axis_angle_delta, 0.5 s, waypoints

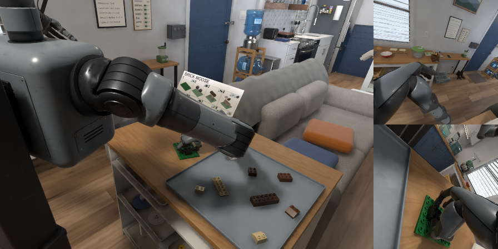R 510 -181 17, 22 22 -95, -53 85 8, 15, tips 18 24 107, 26 66 110, 6 45 63, -14 43 56. L 438 349 468, 66 -33 -67, -41 -91 5, 96, tips 17 13 122, 29 -106 123, 6 -107 125, -18 -107 121. Base. Camera -263 -501 617, 81 34 -48, 41 -91 4

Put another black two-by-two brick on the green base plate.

right position: 0.0 0.1 -0.1; rotation: 0.02 1.00 0.05 0.2; gripper: 1.8; thumb: 0.0 -0.3 0.0; index: 0.0 0.3 0.0; middle: 0.0 0.0 0.0; ring: 0.0 0.0 0.0
left position: 0.2 0.0 0.0; rotation: 0.15 0.99 -0.05 0.1
base: 0.0 0.0 0.0
